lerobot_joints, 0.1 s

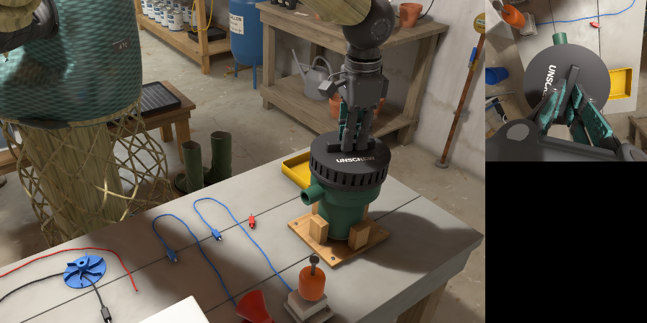R joints 127 11 33 87 -42 -53 8, 831 -54 262, 2 0 -100, -54 84 -1, 14. Torso joints 702. Camera 954 -755 688, -39 72 -57, 89 46 -3
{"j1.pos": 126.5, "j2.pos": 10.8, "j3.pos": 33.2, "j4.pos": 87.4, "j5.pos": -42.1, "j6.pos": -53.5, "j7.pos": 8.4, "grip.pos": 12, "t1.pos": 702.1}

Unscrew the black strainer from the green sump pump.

{"j1.pos": 124.2, "j2.pos": 14.1, "j3.pos": 38.1, "j4.pos": 87.2, "j5.pos": -47.4, "j6.pos": -57.3, "j7.pos": -15.4, "grip.pos": 0, "t1.pos": 700.9}
